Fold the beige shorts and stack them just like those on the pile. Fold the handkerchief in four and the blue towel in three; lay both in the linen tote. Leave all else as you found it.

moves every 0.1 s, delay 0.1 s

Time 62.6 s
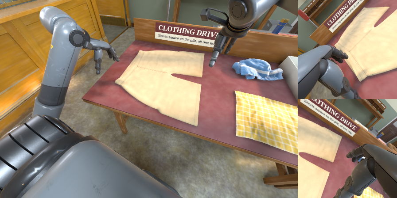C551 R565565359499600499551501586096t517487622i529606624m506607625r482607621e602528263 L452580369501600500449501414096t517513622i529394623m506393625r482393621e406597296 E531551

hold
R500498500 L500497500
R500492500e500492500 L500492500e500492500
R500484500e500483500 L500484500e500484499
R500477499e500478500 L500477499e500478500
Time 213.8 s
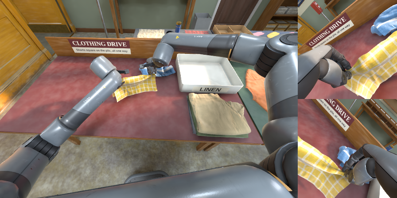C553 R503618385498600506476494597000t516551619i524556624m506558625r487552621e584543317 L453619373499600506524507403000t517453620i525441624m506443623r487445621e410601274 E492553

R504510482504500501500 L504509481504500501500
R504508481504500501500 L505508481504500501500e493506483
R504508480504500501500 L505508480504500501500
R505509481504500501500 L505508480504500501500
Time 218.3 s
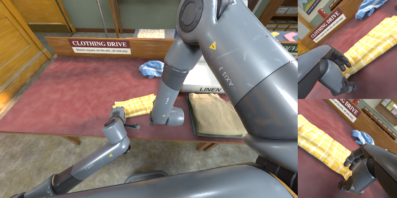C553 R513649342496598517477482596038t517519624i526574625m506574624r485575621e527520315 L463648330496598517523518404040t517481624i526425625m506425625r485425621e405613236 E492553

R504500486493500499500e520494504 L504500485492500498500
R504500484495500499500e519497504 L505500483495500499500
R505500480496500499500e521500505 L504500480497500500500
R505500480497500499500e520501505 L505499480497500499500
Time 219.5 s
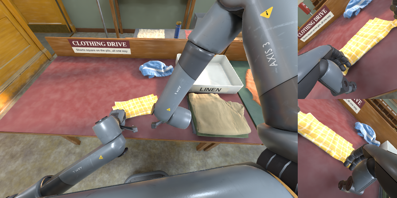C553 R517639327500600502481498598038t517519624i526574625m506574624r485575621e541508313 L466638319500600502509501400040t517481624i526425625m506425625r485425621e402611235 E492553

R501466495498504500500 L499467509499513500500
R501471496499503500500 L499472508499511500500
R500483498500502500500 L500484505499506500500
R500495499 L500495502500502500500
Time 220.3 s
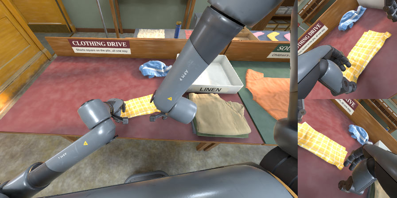C553 R517625325500600500487500599038t517519624i526574625m506574624r485575621e543493302 L465625323500600500491500400040t517481624i526425625m506425625r485425621e398607242 E492553

Le485485509
Le485483510
Re510502503
Re527507509 Le496495503
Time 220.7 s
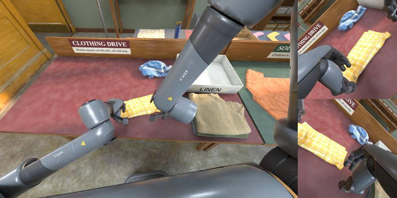C553 R517625325500600500487500599038t517519624i526574625m506574624r485575621e544493302 L465625323500600500491500400040t517481624i526425625m506425625r485425621e393602245 E492553

Re538512512
Re541516512
Re541518510 L500500500
Re540520508
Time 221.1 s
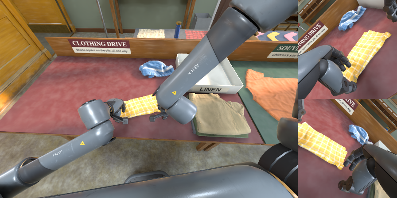C553 R517625325500600500487500599038t517519624i526574625m506574624r485575621e557497306 L465625323500600500491500400040t517481624i526425625m506425625r485425621e392601246 E492553

R500499500500501500500t500499500i500501500m500501500r500501500e537522506 L499500500t500501500i500499500m500499500r500499500
R495499501500504500500t500495500i500505500m500505500r500504500e518517507 L496500508500507500500t500504500i500496500m500496500r500496500e499500499
R489499501500508500500e495510508 L491499518500515500500e494493501
R483499501500511500500r500503500 L486499526500518500500
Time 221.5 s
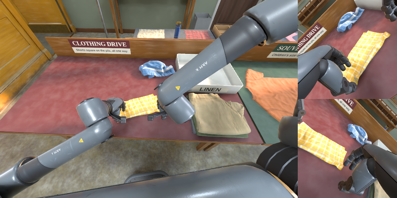C553 R515625325500600500491500600044t517517624i526577625m506577624r485577621e570505309 L464625325500600500483500401044t517483624i526423625m506423625r485423621e391600246 E492553

R480499501500512500500i500501500 L483499530500519500500
R479499502500512500500 L482499532500520500500
R480499502500511501500 L483498532500519499500
R480499501500511501500 L485497530500519499500
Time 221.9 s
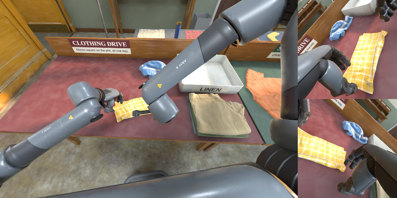C553 R507624326500600500509500600048t517515624i526579625m506579624r485579621e562508313 L457624338499600500456499410047t517485624i526422625m506421625r485421621e387593250 E492553

R479498501500511500500 L486498528500519500500
R477499501500511500500 L488498523500519500500
R477499502500511500500e480513507 L491499517500519499500
R477500502500512500500e481515507 L494500512501518499500
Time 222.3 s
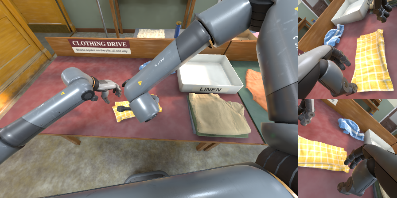C553 R498624326500600500525500597048t517515624i526579625m506579624r485579621e552512316 L452623349500600499432499427047t517485624i526422625m506421625r485421621e385586258 E492553

R477501502500512501500 L497501508501518500500
R475503502500511501500 L498503505500518500500
R473504502500511500500 L498504504500517500500
R472505502500512500500 L498505504500517499500
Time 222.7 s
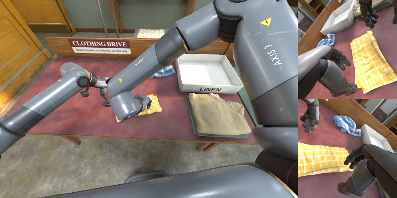C553 R487625328500600500542500591048t517515624i526579625m506579624r485579621e543518319 L450624353500600500415500448047t517485624i526422625m506421625r485421621e385583263 E492553

R471506502500512500500 L498506504500517499500
R472507502501512500500 L499507504500517500500
R472507502501511500500 L499507504500517500500
R472507503500511500500 L499507503500517500500
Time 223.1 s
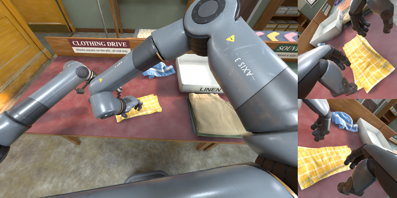C553 R474627328501600501558499581048t517515624i526579625m506579624r485579621e530526318 L450627355501600500404501471047t517485624i526422625m506421625r485421621e388583269 E492553

R473508503500512501500 L499507502500517500500
R473507503501512501500 L499507503500517500500
R475507502501511500500 L499507503500517500500
R477506502500511500500 L499506502500517499500
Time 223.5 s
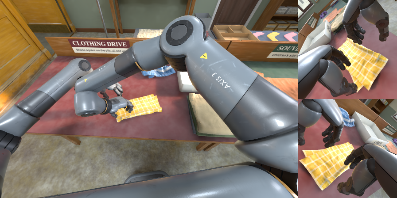C553 R462631330501600501572498570048t517515624i526579625m506579624r485579621e519535316 L449630356501600500400501497047t517485624i526422625m506421625r485421621e392583275 E492553

R480505502500511500500 L499505502500516499500e509494515
R487503501501508501500 L500503502500511500500e505492511
R495501500
hold
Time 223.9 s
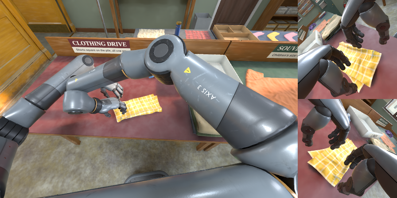C553 R455632330501600501581498559048t517515624i526579625m506579624r485579621e511542311 L449632357502600500401502517047t517485624i526422625m506421625r485421621e396581281 E492553

hold
hold
hold
R501510501501499500500t500499500i500501500m500501500r500501500 L499510500499500500500t500502500i500498500m500498500r500498500
R503520501502499501500e500514501 L499519500497500500500
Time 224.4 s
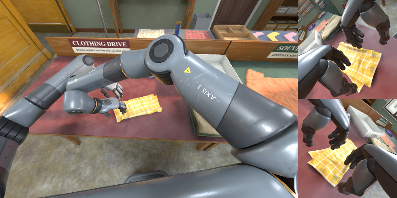C553 R455632330501600501580498559048t517515624i526579625m506579624r485579621e511542312 L449632357502600500401502516047t517485624i526422625m506421625r485421621e396580281 E492553

R504526501503499501500e504523503 L499524499497500500500e506505503
R505527502503499501500e506528503 L500525500497500500500e510507504
R504525502503499501500e507527502 L500524500497500500500
R502522501503499502500e503524500 L500521500497500500500
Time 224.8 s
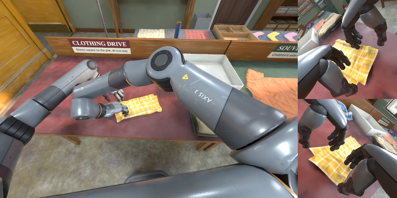C553 R457642331500600505579497561050t516514624i527580625m506580624r484580621e512551312 L448641357502600495401503516051t517487624i527420625m506419625r484420621e400583282 E492553

R501518500502500501500e501518498 L500516500
R501514500e501514498 L500512500
R500511500e502512498 L499510499
R500508499e503510499 L500508500
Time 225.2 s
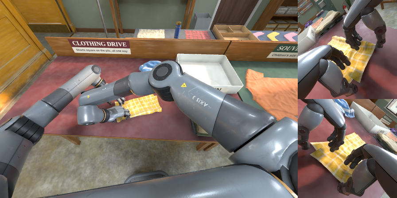C553 R457651332499600508579496561050t516514624i527580625m506580624r484580621e513559312 L448649357502600493401503516051t517487624i527420625m506419625r484420621e403585284 E492553

R500504499 L501504500
R501504500
hold
hold
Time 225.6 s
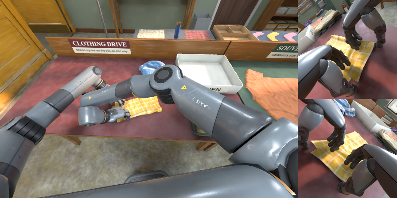C553 R457652332498600508579497561049t517514623i527580625m506580624r484580621e513562312 L448651357502600493401503516051t517488624i527420625m506420625r484420621e403586284 E492553

R501504501500500500500t500502500i500498500m500498500r500498500 L500504500t500497500i500502500m500502500r500502500
R502505502499500501500t500505500i500497500m500499500r500495500e506505502 L502504500500500501500t500494500i500503500r501506500
R503505502499500501500t501515498i499492499m500496500 L503504500500500502500t501483498i499508499m500504499
R503505503499500501500t501520497i499490499m500495500r500496500 L503504500500500503500t501479496i499510498m500505499r500505500
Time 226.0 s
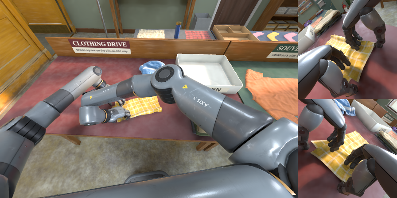C553 R457652332497600507579499561048t517514623i526578625m506579624r485578621e515562313 L449651357501600494401502516049t517487624i526421625m506421624r485422621e404586284 E492553

R502505502t502527493i499486497m500492499r500496500 L502504500t502473493i499515497m500509499r500504500
R501504501t502524492i499485496m500490499r500495500 Lt501482495i499512498m500509500r500505500
R501504501t501516495i499489497m500491499r501494500 L500503500t500492498m500507500r501506500
R501504501t500505499i500494499m500493500r501493500 L500503501t498516506i500494503m500496502r500503500
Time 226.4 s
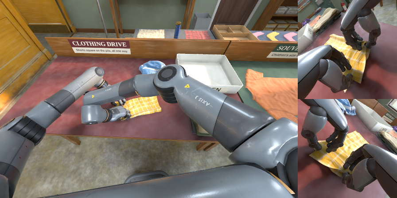C553 R458653333496600507579499561008t519542617i525563622m506571622r485572621e516562314 L450651357499600494401500517010t519459618i525437622m506429623r485428621e403586284 E492553

R501503501t500499503i500498501m500496501r501492500 L501503501t498518506m500500502
R501503501t500496503r501492500 L501503500t499512504i500496502r500502500
R501503501t499495503i500499501m500498501r501493500 L502504500m500502502
R501503501t499496502r500495500 L502504500t500497500i500501500m500498501r500505500
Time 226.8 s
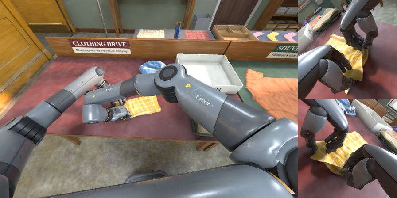C553 R459653334497600506579499561001t519545619i525559622m506564622r486565621e517562314 L451651357499600494401500517022t517471623i525434624m506432623r486432621e404586284 E492553

R501504501t499496502m500499501r500496500 L502504500t501487497i500506498m500500501
R501504501t500499501i500499500m500499501 L502504500t502478493i499511497m500502499r500504500
R501504501t500503499i500497499m500498501r500498500 L502504499499500500500t503472489i499515495m500505499
R502504502t500507498i500495499m500498501r500498500 L501503500i499512496m500505499r500502500
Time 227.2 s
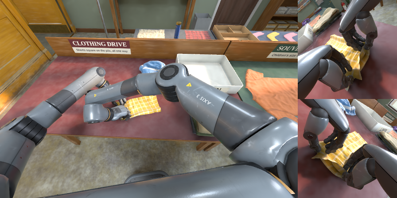C553 R460653334496600506579499561002t518541620i525558623m506561622r486560621e518562315 L452651357499600494401500516006t518460621i525441623m506435623r486437621e404586284 E492553

R502504502t501514494i499492497m500496499 L501503500i499511496m500504499r500502500
R502504502t501513495r500499500 L501502500t502490495i499511496m500504499r500502500
Rt501510496i499493498r500499500 Lt502492497m500503500r500502500
Rt501507497 Lt503493498i499510497r500502500
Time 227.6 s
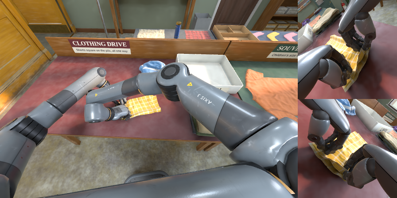C553 R461653334496600506579499561000t517545619i524557623m506558622r487557620e518562315 L453651356499600493401500517000t517449616i524444623m506440622r486440621e405587284 E492553

Rt502510496i499492497m500498500r500499501 Lt503491497i499511496m500503500r500502500
Rt502513494i499490496m500496500 L500502501t503490496i499512496m500504500r500502500
R501503501t503516492i499488495 Lt504488494i499514495m500504499r500502500
Rt503518491i499487495m500495499 Lt504486493i499515494m500505499r500502500
Rt503519491i499486495 Li499515494r500502500
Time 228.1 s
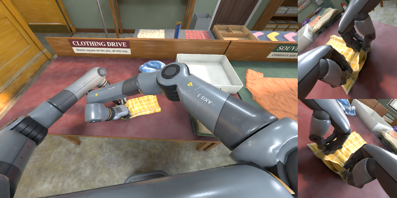C553 R461653335496600506579499561000t517545620i524556623m506556622r487555621e519562315 L453651356499600493401500517000t516449618i524444623m506442622r487443621e405587285 E492553

Rr500500501 L499503500t504485492
Ri499485494m500495498r500499500 Li499515493m500505498r500501500
Rt504519490 Li499515493r500501500
Rr500499500 Lt505485492
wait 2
R499499500 L499498501
R499494500 L499493501
